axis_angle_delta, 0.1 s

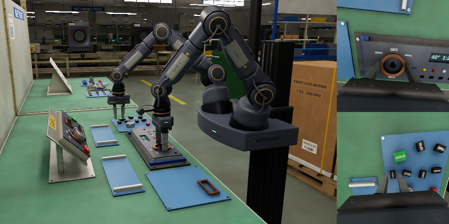R 524 -365 866, 0 0 -100, -100 -3 0, 27. L 440 120 871, 0 0 -100, 1 -100 0, 69. Base. Camera 795 1245 1302, -31 -92 -24, -95 32 1

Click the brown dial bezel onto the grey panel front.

right position: 0.0 0.0 0.0
left position: 0.0 0.0 -1.1; rotation: -0.76 -0.29 0.59 0.1; gripper: 6.1
base: 0.0 0.0 0.0
